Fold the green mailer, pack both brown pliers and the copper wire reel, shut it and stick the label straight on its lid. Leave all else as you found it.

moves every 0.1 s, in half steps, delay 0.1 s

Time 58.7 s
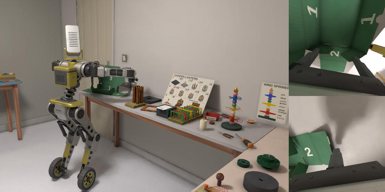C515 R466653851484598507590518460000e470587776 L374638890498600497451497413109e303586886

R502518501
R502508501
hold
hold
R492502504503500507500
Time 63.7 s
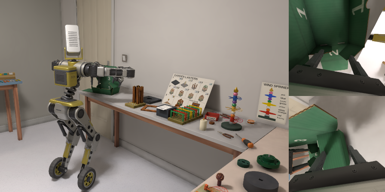C515 R430633868474581553580549465072e471586772 L372640891494600494432492427080e304587886

L507538510505510494500
L506536509507510490491
L506538509509512487500
L505536506512512487493
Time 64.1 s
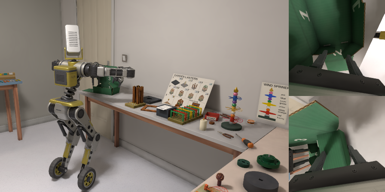C515 R430633868474581553580549465072e471586772 L373641893500600500427500432060e302587886

L504536505506506492500
L502532501500502497493
hold
hold
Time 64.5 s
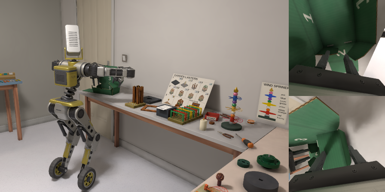C515 R430633868474581553580549465072e471586772 L374641894508599507424510436045e298588886

hold
hold
L497526493491488509500
L498522489488474513504
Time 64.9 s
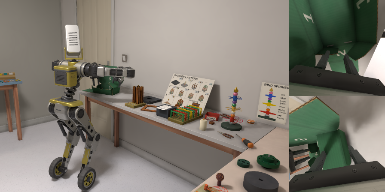C515 R430633868474581553580549465072e471586772 L374641894508599507425511435046e298588886

L497518488485466514500
L498518486485464511507e520500500
L496518485485466511500
L496516482483468513509
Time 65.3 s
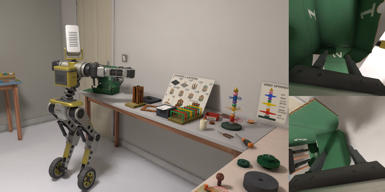C515 R430633868474581553580549465072e471586772 L375641892502600501442502419056e302588886

L497516480485472511500
L498516479486474509511
L496516478487478508500
L495516479487484508511
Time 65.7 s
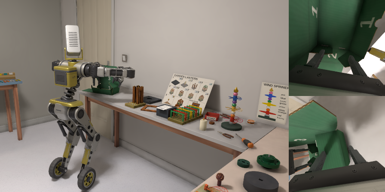C515 R430633868474581553580549465072e471586772 L375640888498600494460494409077e305587886

L492516480487492508500
L491516481486498505511
L489516482489504505500
L487518483491508506511
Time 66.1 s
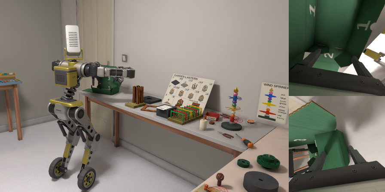C515 R430633868474581553580549465072e471586772 L375639886497600491463491408099e305588886

L489518485491508506500
hold
hold
hold
L489520495492512504500
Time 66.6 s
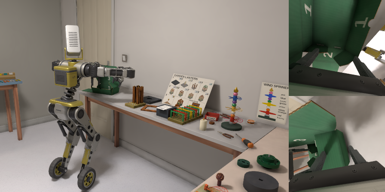C515 R430633868474581553580549465072e471586772 L374639885496600492459491409110e304588886

L485520497493524503500
L488522496496520502500
L492524494497510500500
L498528496498504499500
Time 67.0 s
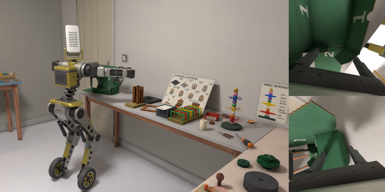C515 R430633868474581553580549465072e471586772 L372640885497600495449494414110e301588886

L502530501500502500500
L504530505
L506532512497502500490
L507532515498504499500
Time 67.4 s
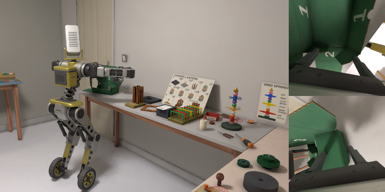C515 R430633868474581553580549465072e471586773 L372640886497600496448495415110e302588886

L507532515500504500481
L507534515503504500500
L506536512504504498490
L505536511
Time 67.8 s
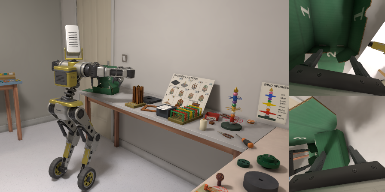C515 R430633868474581553580549465072e471586773 L373640888497600497445496417088e303588886

hold
L502534501
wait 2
L503534502
R498506506498500499500 L504534505498500499493
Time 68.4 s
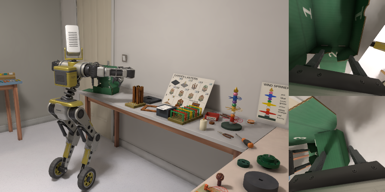C515 R430633868474581553580549465072e471586773 L374640889498600498444497417078e303588886

R488520521495500494500 L505534506
R477532532492498487500
R481526526e491496540
R496512512498500496500
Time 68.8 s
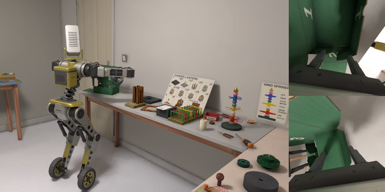C515 R426637872478584550583543464072e469586780 L374640890499600498444498417070e303588886

hold
hold
R499520509495500489496
R496538512489498477493
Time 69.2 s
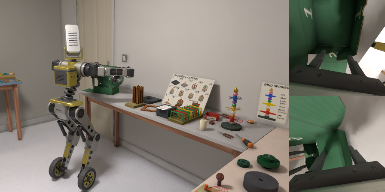C515 R426637872479584550583542464072e469586780 L374640890499600498444498417070e303588886

R497546510485498469500
R501546506486500468493
R503542502486502468500
R509540501485502469493
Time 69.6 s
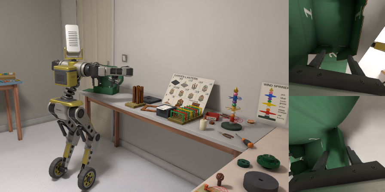C515 R425645874495590543590522462058e466586790 L374640890499600498444498417070e303588886

R511534498489500475500
R511532498492500480493
R510522503503500485500
R513512507513500489493
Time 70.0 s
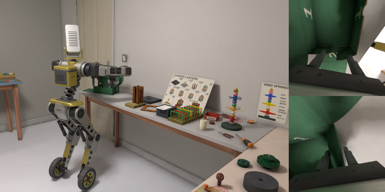C515 R427652873514592536592502461044e462586797 L374640890499600498444498417070e303588886

R515506506515500489500
R515504503515500486493
hold
R512504501502502497493
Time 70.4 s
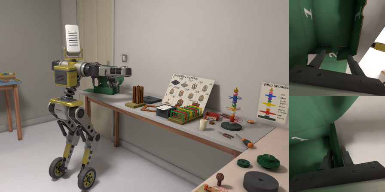C515 R428653874521586546592498462031e463587796 L375640890499600498444498417070e303588886

R510506503505502511500
R505506504510502524493
R505504504509502521500
R502502504505500511493 L494532501
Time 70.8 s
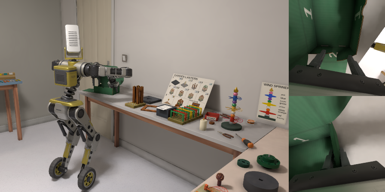C515 R429653874514585550592508461019e465589791 L375640890500600497444498417070e303588886

R502502504494500491500
R502502504489500477494
R502502504492500484500
R500502503496500495496
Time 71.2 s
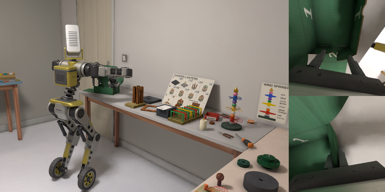C515 R430653873518585549592503461013e464588793 L375640890499600497444498417070e303588886

R500504503
R498504503498500499497
hold
hold
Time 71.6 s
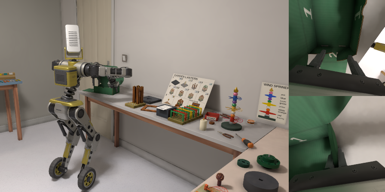C515 R430653873520586548592500461009e464588794 L375640890499600497444497417070e303588886

R499516504
R501528506
R502542504
R502552504
R502556504
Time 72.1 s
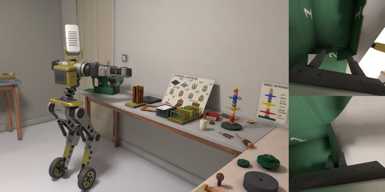C515 R430653874520585548592500462009e464588794 L375640890500600498445498417070e303588886

R504506505 L503506507499500502500
hold
R501506506500500500500
hold
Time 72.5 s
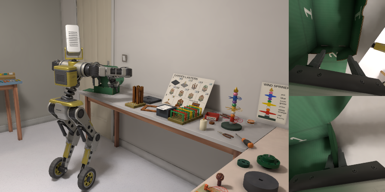C515 R430653875520585548592500462009e464588794 L375640891499600497445497417071e304588886

L500508500500500500500
hold
R500510500499500502500 L500506500
R500516500
R501524498
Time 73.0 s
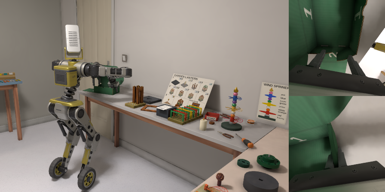C515 R430653874520585548592500462009e464588794 L375640891500600497445498417071e303588886

R500534497
R500544497
R500554497 L502508501
R500556497
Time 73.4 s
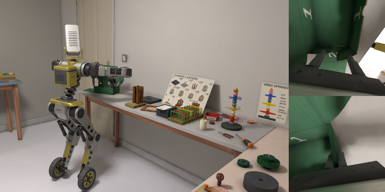C515 R430653874520585548592500462009e464588794 L375640891500600498444498417071e303588886

R502504504 L502504504
R502504504499500502507
hold
L500504500
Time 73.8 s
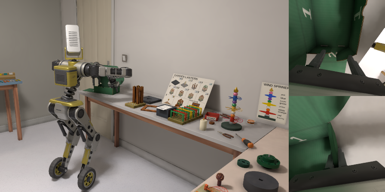C515 R431653875520585549592500462009e464589794 L375640891500600497445498417071e303588886

hold
R500504500497500500509
R500508497
R500514497
R500520497
R500528497
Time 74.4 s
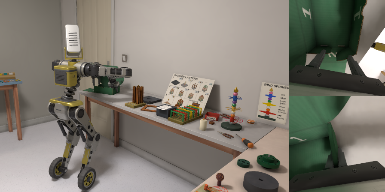C515 R431653875520585548593500462010e464588794 L375640891500600497445498417071e303587886

R500534497
R500534497497502500509
R501536498
R501536498
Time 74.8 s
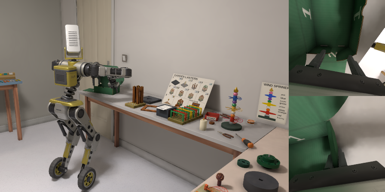C515 R430655875519586546592500462010e463589795 L375640891500600498445498417071e303587886

R501536498
hold
R503536500
hold
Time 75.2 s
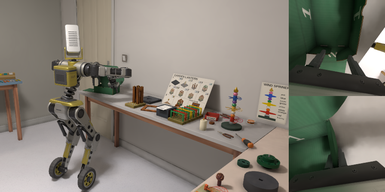C515 R430655875519587546592500462010e463589795 L375640891500600498445498417070e304588886

hold
R503536500503500500500
hold
L501494508500496500500
L496478519504488501481
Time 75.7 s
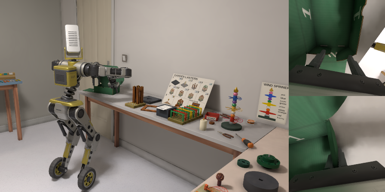C515 R430655875519587546592500462010e463589795 L375640891500600498445498417071e303587886

L478478534506478499500
L457496543503470500500
L457528538500474500500
L478558521
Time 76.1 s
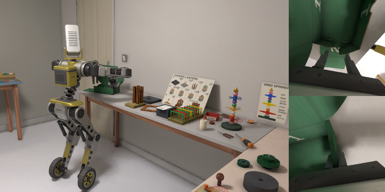C515 R430655875519587546592500462010e463589795 L370637896500600500458500409052e299586886

L506560502
L529536491
L550516482
L564506477500500500504e558498498
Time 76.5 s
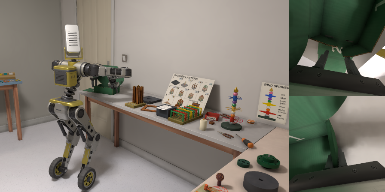C515 R430655875519587546592500462010e463589795 L369646898500600500462500407052e298591886

L569502476e562492496
L569502476500500500522
L553504482
L529502491498500499520
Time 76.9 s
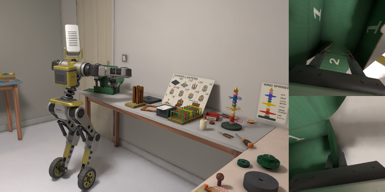C515 R430655875519587546593500462010e463589795 L383647892500600500463500407077e311590885

L511502498
hold
hold
L503502502500500500460
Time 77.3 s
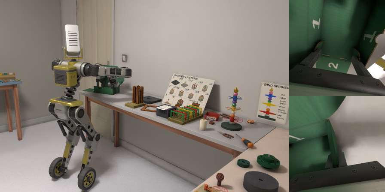C515 R430655875519587546593500462010e463589795 L386647891500600500463500407097e314591884

L489494509500500500490
L467482518499500502490
L446464527499500502475
R503534500 L433444531
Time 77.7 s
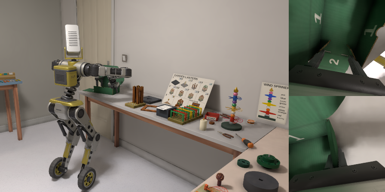C515 R430655875519587546593500462010e463589795 L381644893500600500463500407061e311590885

L448450524
L476478512
hold
hold
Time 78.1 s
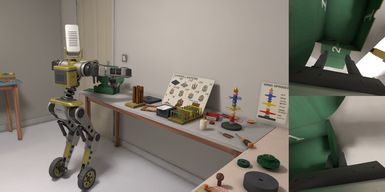C515 R430655875519587546593500462010e463589795 L372635896500600500462500407054e301586886

hold
hold
hold
R503534500504500498510 L487496493500488500500
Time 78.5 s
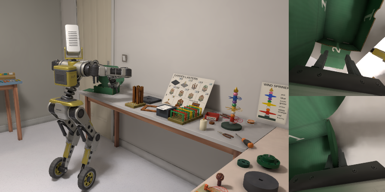C515 R430655875519587546593500462010e463589795 L372636896500600500462500407054e301586886

R503532500501500498506 L476488485500470500500
R504516505496500502500 L483490490500438500500
R506498509493500503500 L497498498500408500460e497496500
R506492512497500500500 L502504501499394502460
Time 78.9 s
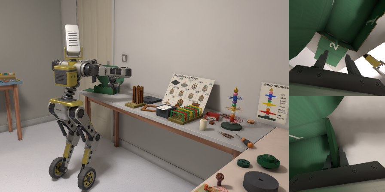C515 R431655875517590541593500462016e463588796 L369634894500600500505500400045e297585886

L500500500498390499460
L501500498500390500485
R502498501503500500492 L497502500500396500500e500498500
R502500501500500500500 L480502510500434500500
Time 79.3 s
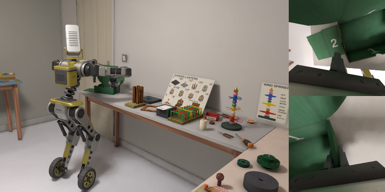C515 R431654876517589541593500462016e463588797 L369634894500600500569500427000e298586886

R500500497 L458502521500474500500
R489500482500506500500 L440504531500494500500
R481500464500512500497 L431506537500498500500
R479500458500514500500 L427510539500496500500
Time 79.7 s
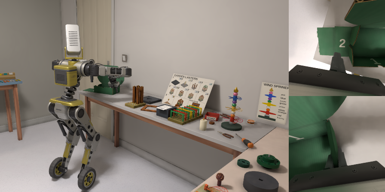C515 R429654873518589541591500459009e463588796 L359634899500600500582500443000e290586886

R477502456500514500500 L427520539
R477502456500514500500 L433532538500498500500
R479502460498514499500 L440544535500498500500
R488508476498510499500 L456560527500498500500
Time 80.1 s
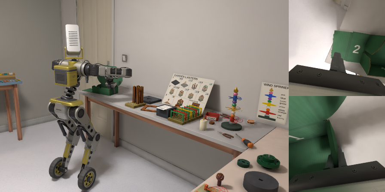C515 R425654864522589539587500450009e464589794 L344639907500600500584500445000e278587883

R494514491 L469570519500496500500e481518491
L483566510
L494550505
L499528502502498501500
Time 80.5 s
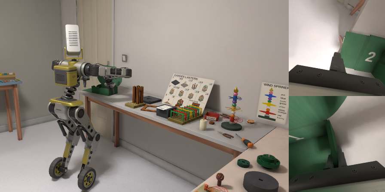C515 R424654862524589538585500447009e463589795 L338653911500600500585500447000e273591881

hold
hold
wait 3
L500498500
L500496500
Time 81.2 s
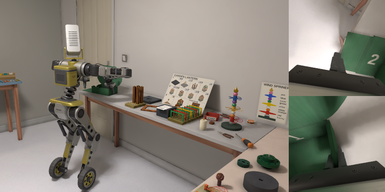C515 R424654862524589538585500447009e463589795 L338655911500600500585500448000e273593881

hold
hold
hold
L503512507
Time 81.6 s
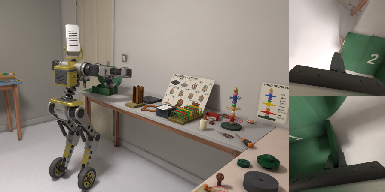C515 R424654862524589538585500447009e463589795 L338654911500600500585500448000e273592881

L506522512
L506522509
L505516504
L503508500
